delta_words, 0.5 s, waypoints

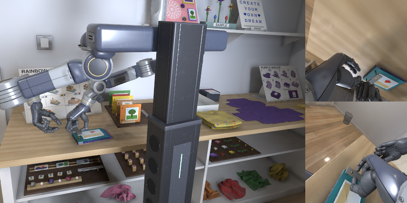R -312 512 1059, 7 100 -2, -84 5 -55, 9, tips 18 30 107, 18 62 108, 6 45 65, -10 42 58, -22 41 53. L -410 484 1065, 90 43 1, 41 -87 29, 10, tips 15 -34 124, 23 -59 125, 6 -59 125, -10 -40 66, -22 -39 60. Base. Camera 556, 2 30 95, 100 -6 0

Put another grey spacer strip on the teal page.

R down 9 close 9t500503498i500495498m500500500r500500500l501499500 L right 0 tipaway 0 open 1t500500500i500501500m500499501r500500500l500500500 B501500500
